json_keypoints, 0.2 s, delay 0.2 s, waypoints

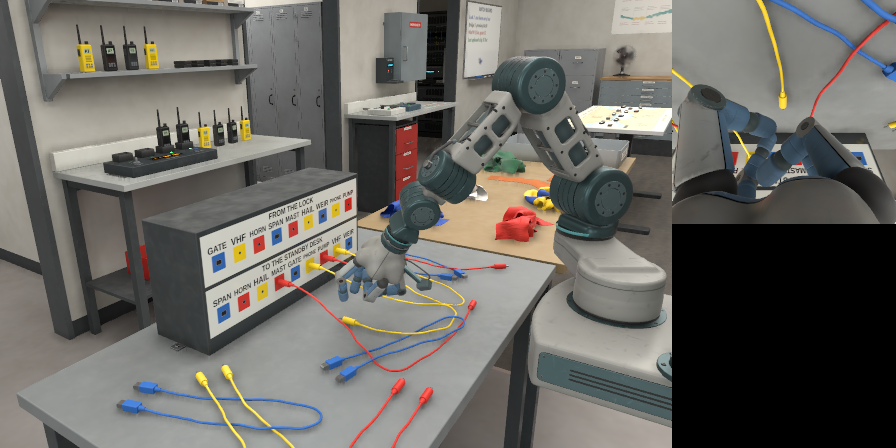R 530 103 71, 52 1 -85, 60 71 37, 34, tips 0 -25 127, -23 0 98, 0 29 157, -28 0 157. Base. Camera -9 963 571, 54 -78 -31, -83 -56 -2
{"arm": {"points": [467.3, 101.7, 173.6, 513.5, 83.3, 61.1, 545.9, 122.1, 81.2], "thumb": [0.0, -24.6, 127.0], "index": [-23.4, 0.0, 98.5], "middle": [0.0, 28.7, 157.5], "ring": [-28.3, 0.0, 157.1]}, "base": [0.0, 0.0, 0.000]}

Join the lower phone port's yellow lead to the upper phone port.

{"arm": {"points": [465.8, 100.6, 163.5, 511.5, 82.1, 50.8, 543.7, 120.7, 70.5], "index": [-23.4, 0.0, 98.4], "middle": [0.0, 28.2, 157.3], "ring": [-26.8, 0.0, 155.6]}}
